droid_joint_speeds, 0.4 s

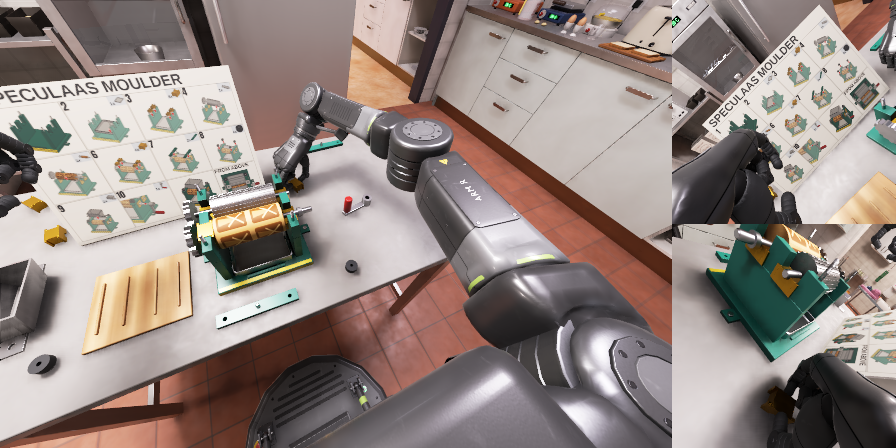R joints 95 17 -97 33 132 -87 -99, 615 -143 807, 0 0 -100, -36 93 0, 11, tips 18 28 106, 18 64 108, 6 44 69, -10 40 61, -21 40 55. L joints 136 62 -109 111 88 -68 40, 510 260 1013, 0 0 -100, -98 19 0, 17, tips 17 -24 107, 17 -70 108, 6 -43 74, -10 -40 66, -21 -39 60. Torso joints 191. Base. Camera 141 -32 1266, 53 -29 -80, -40 -91 6

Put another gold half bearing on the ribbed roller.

[0.05, 0.02, 0.02, 0.04, -0.01, -0.03, 0.05, 1.00, 0.000, 0.000, 0.000, 0.000, 0.000, 0.000, 0.000, 0.000, -0.007, 0.000, 0.002, -0.008, -0.001, -0.002, -0.003, 0.00, 0.00, 0.00, 0.00, 0.00, 0.00, 0.00, 0.82, 0.000, 0.000, 0.000, 0.000, 0.000, 0.000, 0.000, 0.000, 0.000, 0.000, 0.000, 0.000, 0.000, 0.000, 0.000, 0.000, 0.000, 0.000, 0.000]
